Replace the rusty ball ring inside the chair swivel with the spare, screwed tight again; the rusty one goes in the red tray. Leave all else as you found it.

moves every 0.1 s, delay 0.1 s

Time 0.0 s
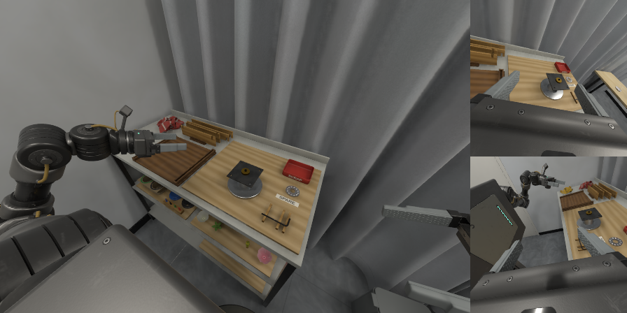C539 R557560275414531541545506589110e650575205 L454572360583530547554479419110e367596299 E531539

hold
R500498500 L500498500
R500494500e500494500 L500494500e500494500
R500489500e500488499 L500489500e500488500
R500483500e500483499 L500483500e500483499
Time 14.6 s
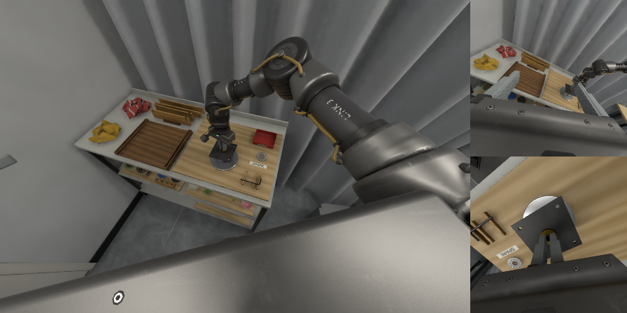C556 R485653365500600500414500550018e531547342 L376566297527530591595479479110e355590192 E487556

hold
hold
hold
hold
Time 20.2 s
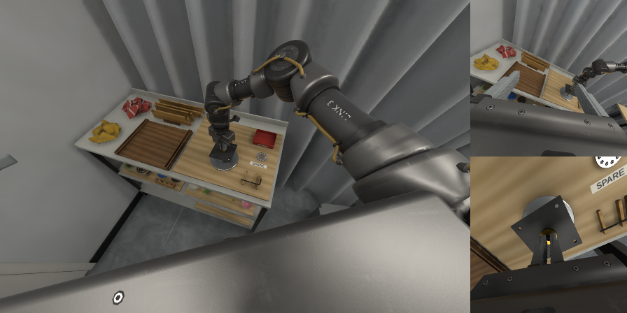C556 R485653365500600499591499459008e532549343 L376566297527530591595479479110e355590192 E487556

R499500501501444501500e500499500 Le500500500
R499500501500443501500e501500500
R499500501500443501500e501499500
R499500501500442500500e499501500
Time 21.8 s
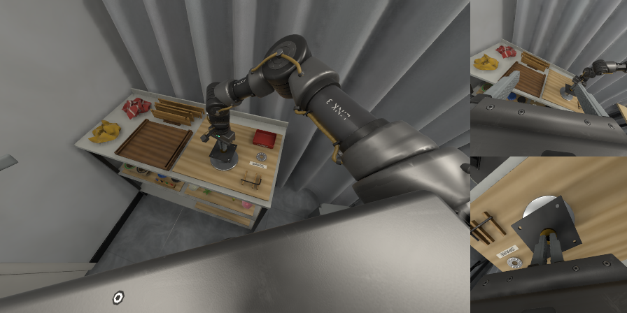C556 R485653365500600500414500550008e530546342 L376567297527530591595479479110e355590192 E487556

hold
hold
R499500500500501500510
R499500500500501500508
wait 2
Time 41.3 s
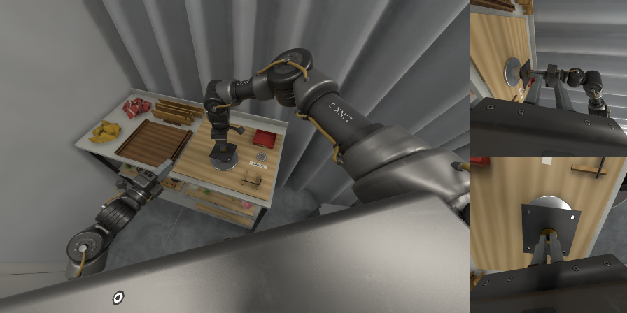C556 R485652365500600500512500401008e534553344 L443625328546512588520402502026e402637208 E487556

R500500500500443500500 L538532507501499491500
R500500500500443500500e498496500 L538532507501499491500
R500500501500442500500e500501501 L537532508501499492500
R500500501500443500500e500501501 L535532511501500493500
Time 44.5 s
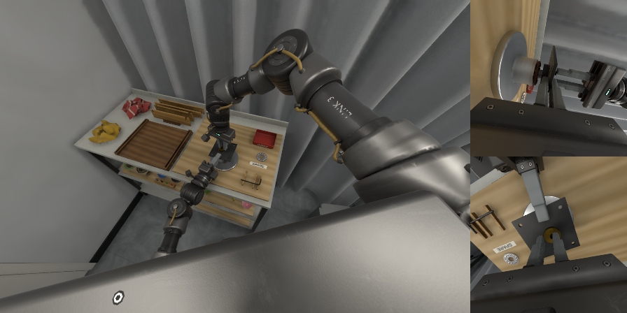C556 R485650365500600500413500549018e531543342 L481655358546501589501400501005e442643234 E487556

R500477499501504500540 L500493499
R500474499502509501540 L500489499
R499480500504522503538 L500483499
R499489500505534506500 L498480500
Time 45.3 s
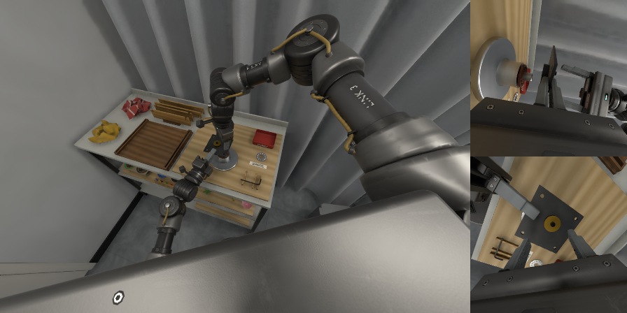C556 R485640366490599513470485594074e543540345 L473646359547501589501400501005e437643234 E487556

R499497500503542512500 L454497506
R500497500502542513500 L455497505
R500497500501542515500 L456497505
R500497499500541516500 L457498505e473496507
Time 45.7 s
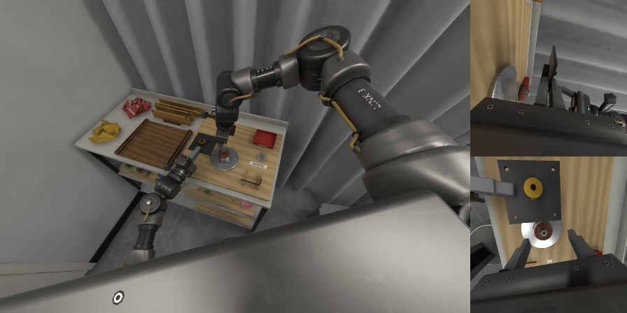C556 R485639366485596523524481595074e549544346 L457646361547501589500400500005e427643236 E487556

R500496500499540517500 L457498505e474495508
R500496500499538517500 L460497505e475494507
R500497500499531514500 L470497503e481495506
R500499500499522510500 L480497502
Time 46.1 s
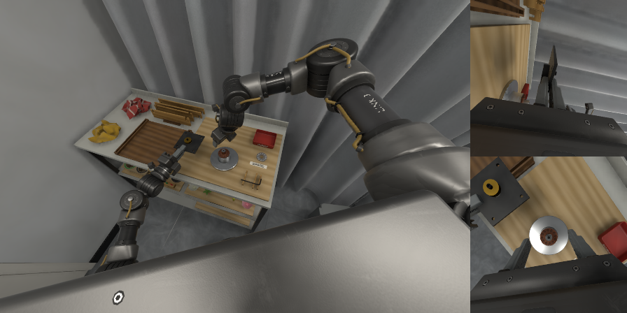C556 R484637366478592532573494568074e556549347 L440646363546500589500400500005e416641239 E487556

R500505499499512506500 L491498501
R501512499
R501521500 L501498500502500499500
R500527500 L501498499
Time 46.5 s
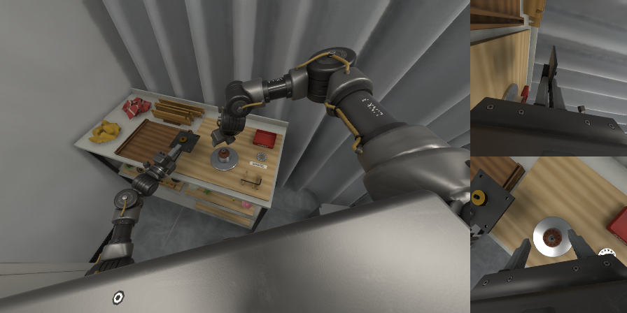C556 R484642367476591535583500556074e558555347 L436646364546500589500400500005e412640240 E487556

R500525498
R500517499
R501508499
hold
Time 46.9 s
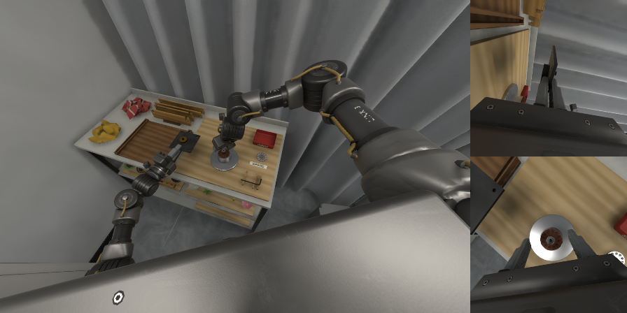C556 R484650366476591535583500556074e557560346 L436646364546500589500400500005e413640240 E487556

hold
hold
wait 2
R500499499 L501497499
hold
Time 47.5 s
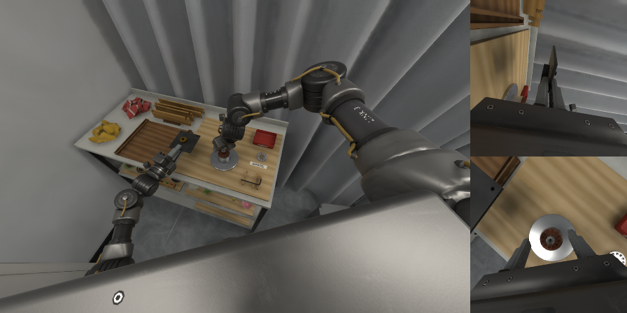C556 R485650366476591535583500556074e557560346 L436646364546500589500400500005e413640240 E487556

L501497499
R500499499
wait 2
R500506499
R500513499
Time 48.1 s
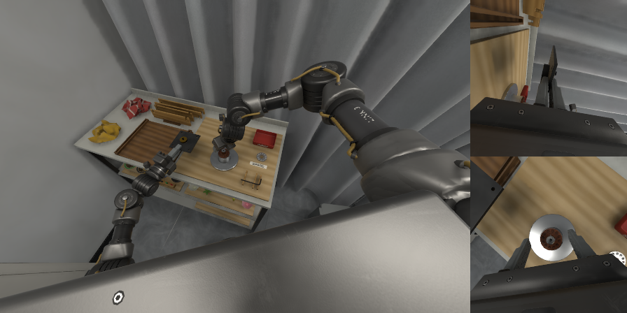C556 R484650366476591535583500556074e557561346 L436645364546500589500400500005e413640240 E487556

R501521499
R501524499
R501521499
R500514499
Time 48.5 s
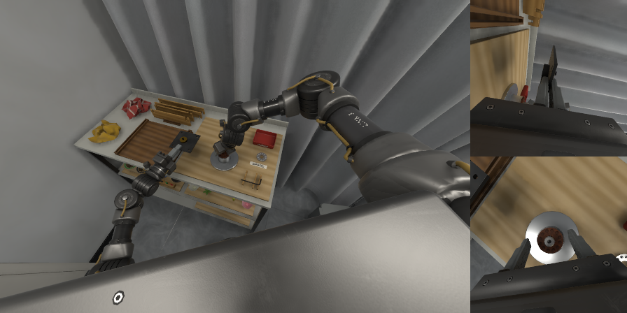C556 R484659366476591535583500556074e557566345 L436645364546500589500400500005e413640240 E487556

hold
R500502499
hold
R501500499501500500460
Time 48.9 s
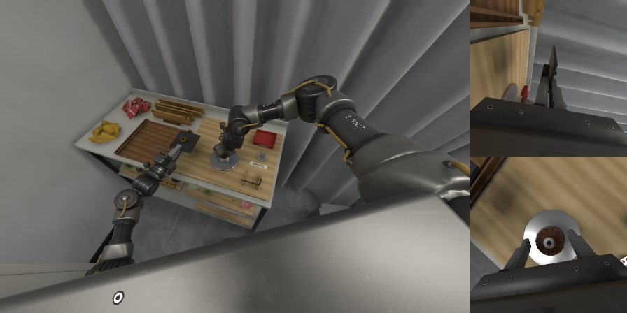C556 R484661366476591535583500556074e556569345 L436645364546500589500400500005e413640240 E487556

R501499499501500500460
R501499499500500500460
hold
hold
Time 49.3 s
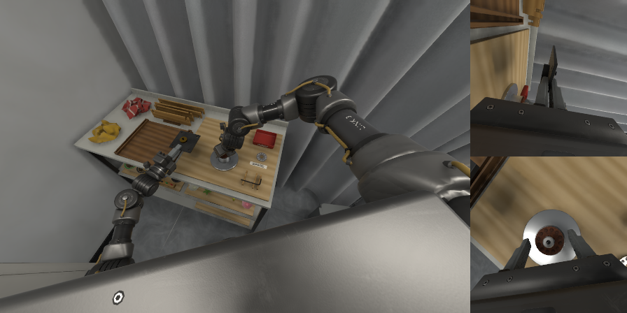C556 R485661366476591535583500556074e556569345 L436645364546500589500400500005e413640240 E487556

hold
R500499500500500500460
R500499500500500500490
R500496499500500500490e498494501
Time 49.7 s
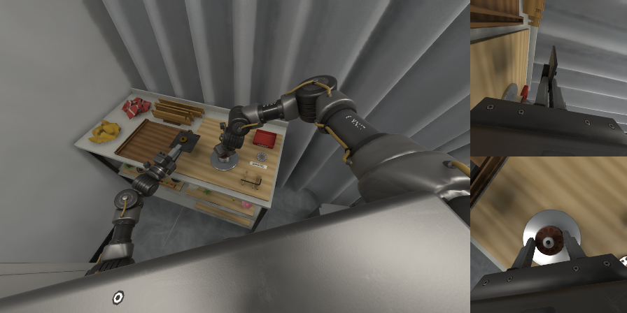C556 R485661366476591535583500556055e556569345 L436645364546500589500400500005e413640240 E487556

R500490499500500500490
R500482499
R500476499
R508475503500503500500
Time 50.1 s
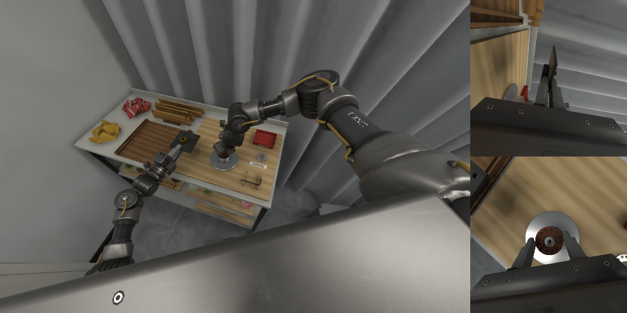C556 R485657366476591535583500556055e556565346 L436646364546500589500400500005e413640240 E487556

R521478511499508500500
R536487519499513499500
R547497525499517499500
R552504527499519499500
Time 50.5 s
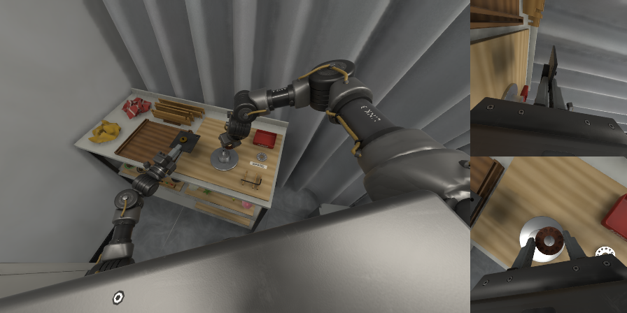C556 R495649371482591537589500545055e562560347 L436646364546500589500400500005e413640240 E487556

R554506527499520500500
R553505527500520500500e527500497
R553505527500520499500e524499497
R552504527501520499500e523502496
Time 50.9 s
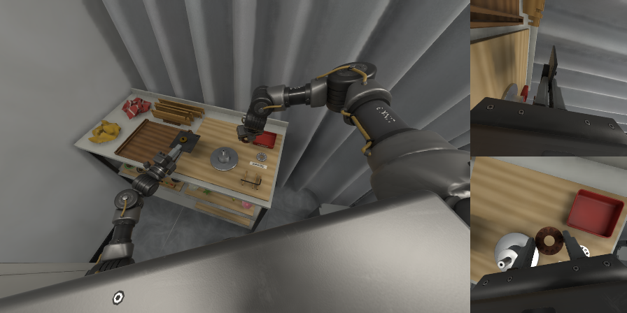C556 R519652384494592540599500514055e577560345 L436645364546500589500400500005e413640240 E487556

R553505527502520500500e522504495
R548509525502518500500e517504496
R540515520502515500500
R526519513502510500500
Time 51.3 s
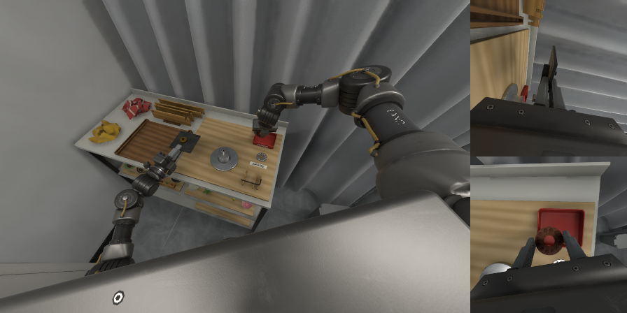C556 R538656395505591541599500489055e584562344 L436645364546500589500400500005e412640240 E487556

R511518505
R502512501
hold
R499500499500500500500
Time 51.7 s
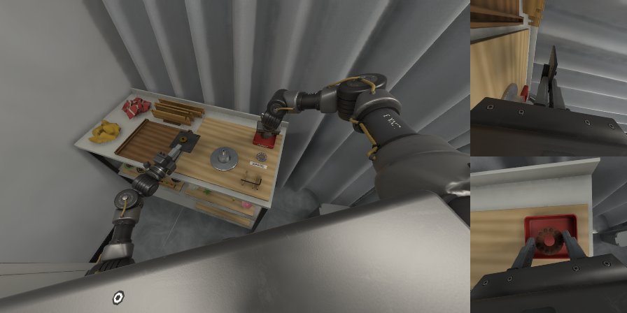C556 R542662396507590542599500485055e584566343 L436645364546500589500400500005e413640240 E487556

hold
R500499499
R500500499
R500506499
R500512499
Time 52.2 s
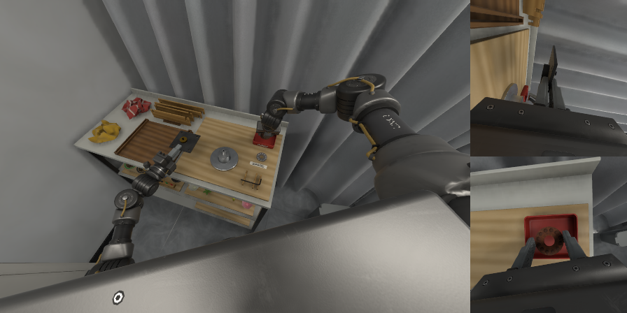C556 R541662396507590542599500485055e584566343 L436645364546500589500400500005e413640240 E487556

R501519499
R501522498
R501518499
R500512499500500500511
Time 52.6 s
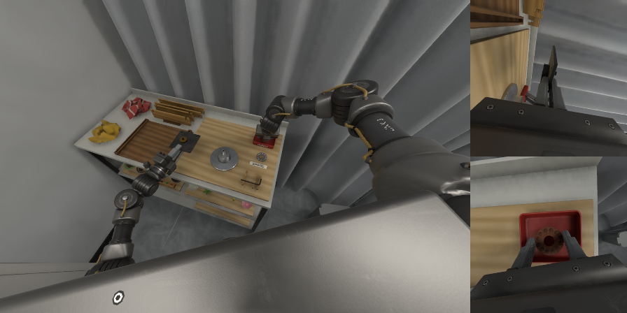C556 R541670396507591542599500485055e582572342 L436645364546500589500400500005e413640240 E487556

R500505499
hold
hold
hold
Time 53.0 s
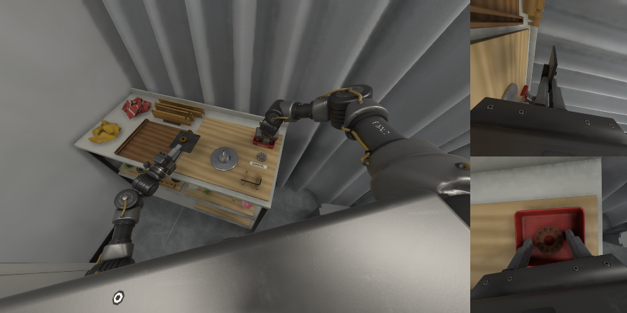C556 R541673396507591542599500485066e581573342 L436645364546500589500400500005e413640240 E487556

hold
R501494500
R500486499
R499474497500499500500
R499466492500497500514
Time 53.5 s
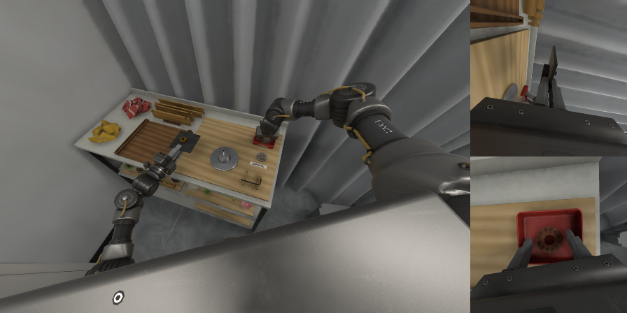C556 R541668395506591542599500485066e583570342 L436645364546500589500400500005e413640240 E487556

R496471478499491500500
R492482463498485500500
R490492454498482500500e519490496
R489497453499482500500
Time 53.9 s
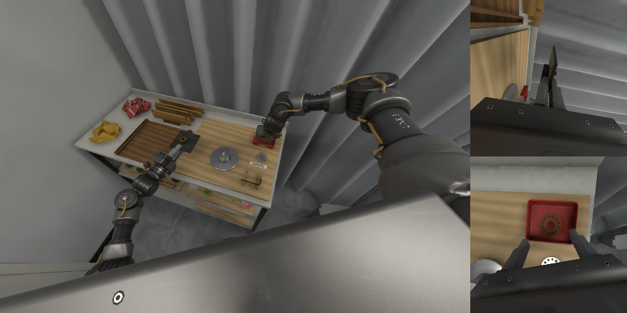C556 R538659383499591541600500503080e591563341 L436645364546500589500400500005e413640240 E487556

R489503457499484500500
R491508465499486500500
R495512478499491500500
R499513491
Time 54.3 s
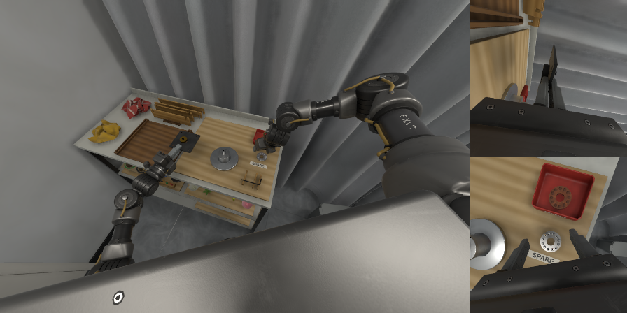C556 R535661369491592539597500522080e595565340 L436645364546500589500400500005e413640240 E487556

R500509498
hold
hold
hold
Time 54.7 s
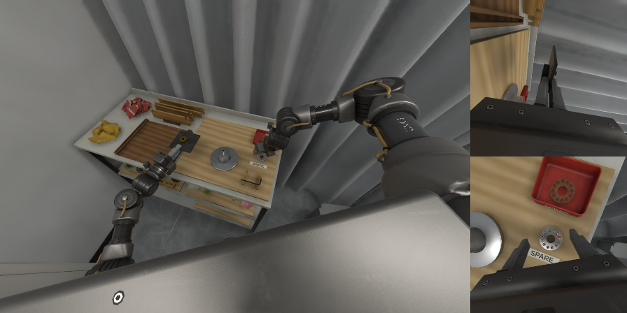C556 R535664368491592539597500523080e595567339 L436645364546500589500400500005e413640240 E487556

R501505499
R501512500
R501518499
R500520499
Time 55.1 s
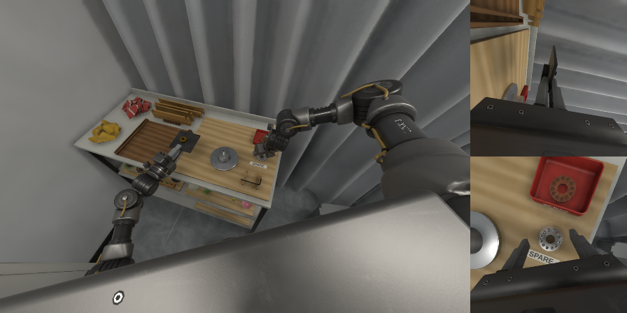C556 R535668369491592539597500523080e594569339 L436645364546500589500400500005e413640240 E487556

R500517499
R500512500
R500506499
hold
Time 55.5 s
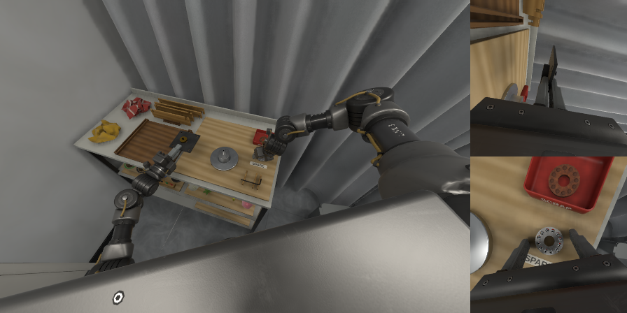C556 R535674368491592539597500523080e593573338 L436645364546500589500400500005e413640240 E487556

hold
R500499500500500501460
R500499500500500501460
R501499500500500500460
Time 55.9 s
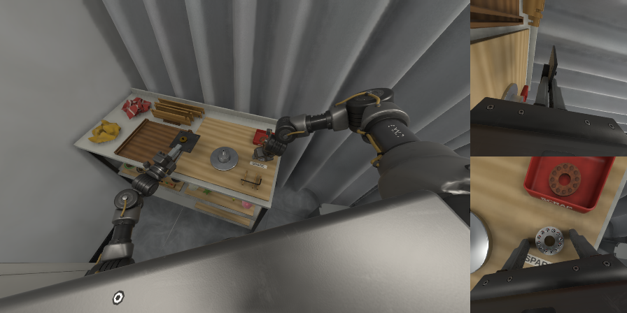C556 R535674368491592539597500523080e594573338 L436645364546500589500400500005e413640240 E487556

hold
R500500499500500500460
R500500499500500500490
R500499499500500500490
R500494499500500500490
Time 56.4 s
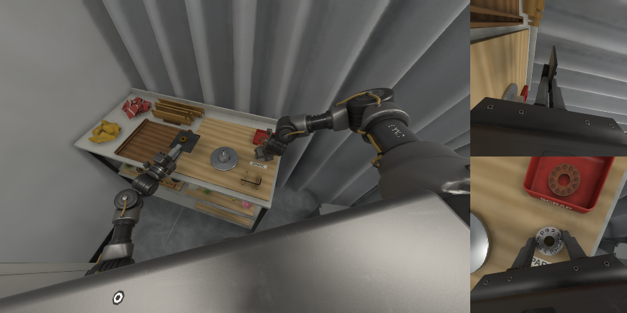C556 R535673369491592539597500523055e594573338 L436645364546500589500400500005e413640240 E487556

R500486499
R500472500e502480504
R498461499e501474505
R486457499500498500500e493472508
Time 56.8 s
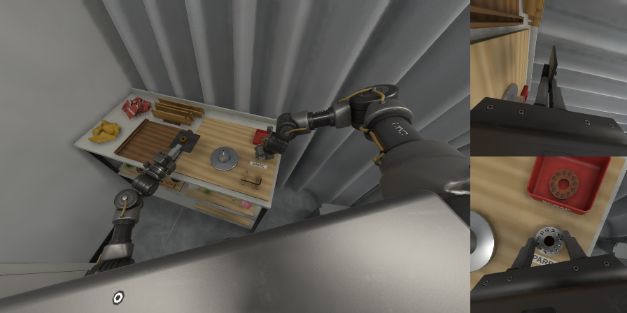C556 R535666368491592539597500523055e595566339 L436645364546500589500400500005e412640240 E487556

R473459498500494500500e483474510
R458471498500491499500
R448483497500489499500
R443490497500488500500
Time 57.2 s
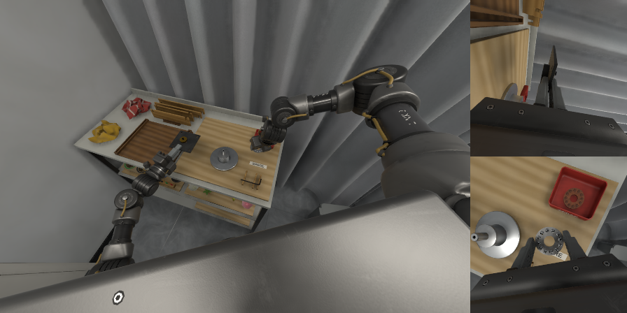C556 R522652368487592538595500532055e583559344 L436645364546500589500400500005e412640240 E487556

R443491497500488500500
R444491496500488501500
R445491496500489501500e457495504
R450495496500490501500e459498501
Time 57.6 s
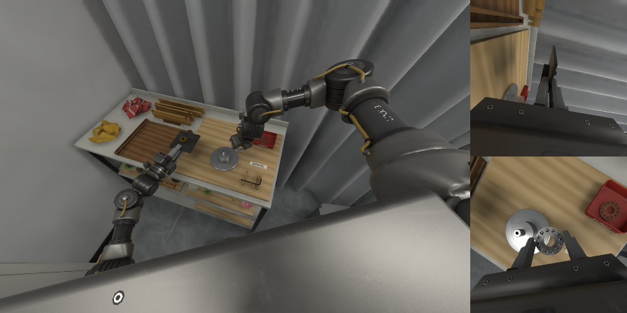C556 R499649367481592535588500547055e566559347 L436645364546500589500400500005e413640240 E487556

R458500497501491500500e466501500
R475507498e480506499
R491511499
R501508499 L501497499
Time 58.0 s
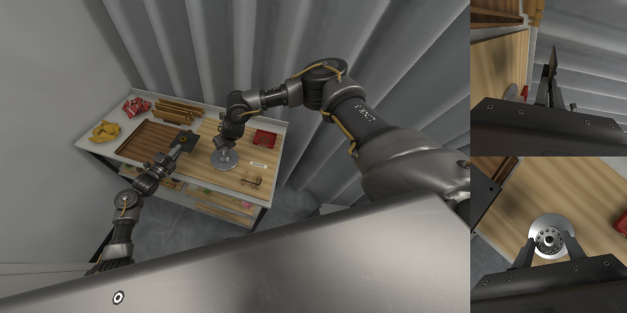C556 R485650366478592533583500556055e556560346 L436645364546500589500400500005e413640240 E487556

hold
hold
R500499499500499500500
hold
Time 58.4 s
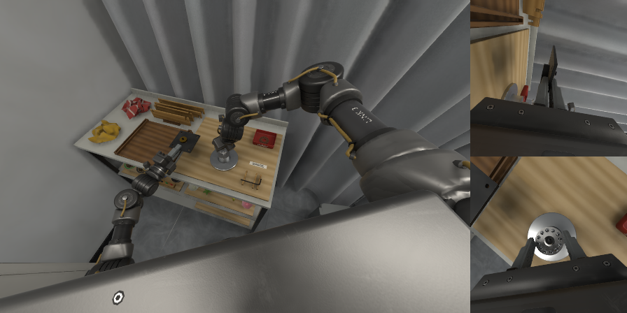C556 R484652366478592533583500556055e556561346 L436645364546500589500400500005e412640240 E487556

R500499500500500500500
R501501500
R501505499
R501509498
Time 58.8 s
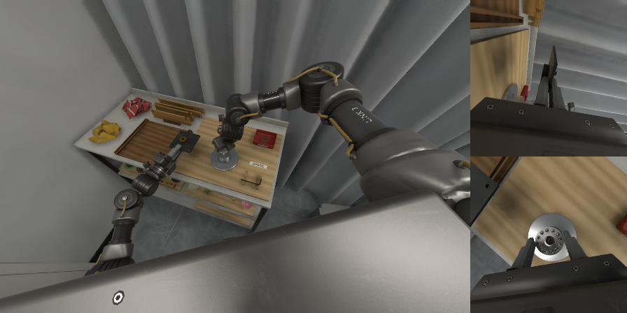C556 R484652366477592533583500556055e556561346 L436645364546500589500400500005e412640240 E487556

R500510499
R500511499
R500512499
R501512499
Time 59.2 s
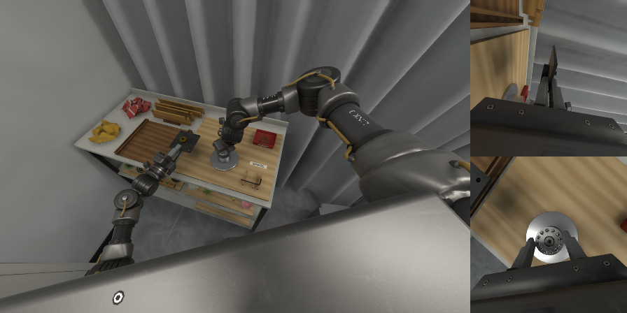C556 R485657366478592533583500556055e555565346 L436645364546500589500400500005e413640240 E487556

R500511499
R500509499500500500515
hold
hold
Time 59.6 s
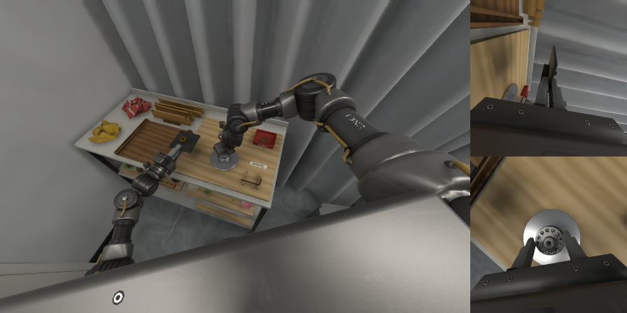C556 R485661366478592533583500556062e555568345 L436645364546500589500400500005e413640240 E487556

hold
hold
hold
R500494499
R500487499
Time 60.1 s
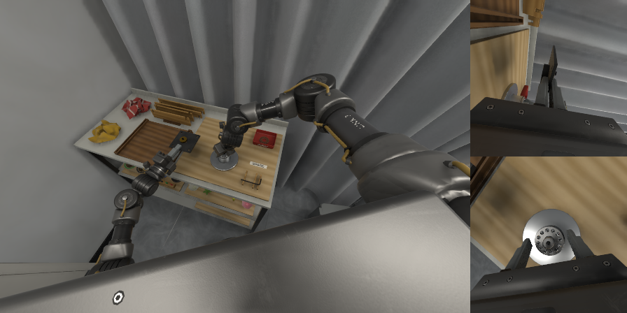C556 R485661366478592533583500556070e555568345 L436645364546500589500400500005e413640240 E487556

R500476500500499500500
R500470499500496498460
R501471499501485493460
R501478499502473488460 L501498499
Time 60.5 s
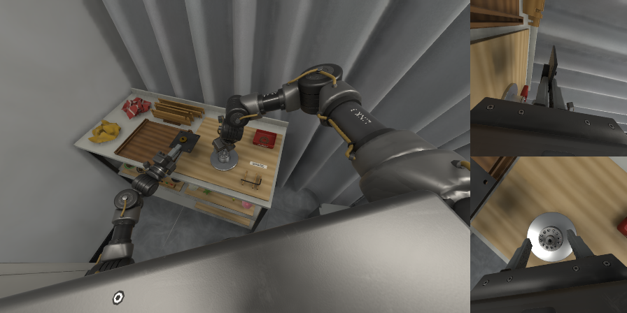C556 R484650366478592531577497563056e555559346 L436645364546500589500400500005e412640240 E487556

R501486499502466486462 L506498499
R501491499501463485500e485474500 L513498498
R500492499500461485500e483478499 L525498496
R501492499500461486500e484480498 L535498494
